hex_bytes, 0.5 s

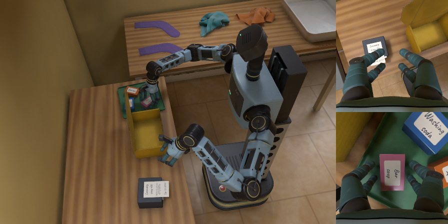R -186 1320 1134, -23 94 -24, -73 0 69, 70, tips 19 -43 131, 19 43 131, -19 43 131, -19 -43 131. L -71 1100 637, -52 85 12, 22 0 98, 30, tips 19 23 131, 19 -23 131, -19 -23 131, -19 23 131. Base. Camera 1346, -4 78 62, 100 5 0

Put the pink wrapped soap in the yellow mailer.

8008008008008008008918008598008007A98008007A9800800857800800800800800800800BC2800800800800800800800800800800800800800800800
